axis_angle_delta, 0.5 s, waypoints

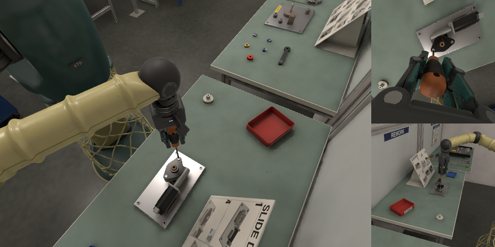R 685 38 217, 1 -1 -100, -50 -87 0, 30. Camera 960 -134 746, -44 36 -83, 71 70 -8

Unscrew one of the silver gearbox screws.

position: 0.0 0.0 -0.7; rotation: 0.00 0.00 1.00 6.0; gripper: 2.1
